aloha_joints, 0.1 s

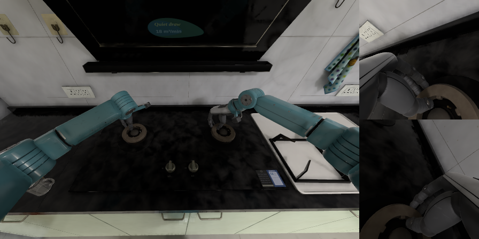R joints 79 36 -75 72 82 -53 -13, 626 -174 51, -4 0 -100, 71 71 -3, 16, tips 15 29 125, 24 61 126, 6 61 125. L joints 70 30 -64 83 27 -95 87, 622 251 52, 0 -1 -100, -70 -71 1, 17, tips 16 -28 125, 25 -60 126, 7 -60 126. Torso joints 257. Base. Head 0 43. Camera 171 0 517, 73 0 -68, 0 -100 0
[1.221, 0.527, -1.110, 1.448, 0.468, -1.660, 1.518, 0.18, 0.016, -0.028, 0.125, 0.025, -0.060, 0.126, 0.007, -0.060, 0.126, 1.376, 0.621, -1.302, 1.261, 1.431, -0.930, -0.222, 0.17, 0.015, 0.029, 0.125, 0.024, 0.061, 0.126, 0.006, 0.061, 0.125, 0.257, 0.000, 0.000, 0.000, 0.001, 0.751]

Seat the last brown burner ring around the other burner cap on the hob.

[1.220, 0.526, -1.111, 1.447, 0.468, -1.660, 1.519, 0.20, 0.016, -0.027, 0.125, 0.025, -0.062, 0.126, 0.007, -0.061, 0.125, 1.377, 0.621, -1.303, 1.260, 1.431, -0.933, -0.221, 0.19, 0.015, 0.028, 0.125, 0.024, 0.063, 0.126, 0.006, 0.063, 0.125, 0.257, 0.000, 0.000, 0.000, 0.002, 0.751]
